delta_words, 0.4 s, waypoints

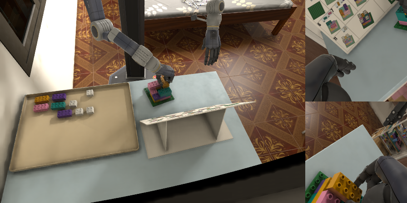R 91 755 611, 8 98 -17, 92 -1 40, 13, tips 15 28 124, 15 68 125, 6 45 63, -10 43 56, -22 42 51. L 311 704 768, 0 100 0, -3 0 100, 96, tips 15 12 123, 21 -106 124, 4 -106 125, -12 -107 122, -28 -104 102. Base. Camera 836, 3 84 55, 100 -4 0

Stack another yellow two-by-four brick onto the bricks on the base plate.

R left 1 down 10 near 2 tipaway 0 close 13t503531488i506467486m500500500r500499500l500500500 L right 0 tipaway 0t500500500i500500500m500500500r500500500 B500500500
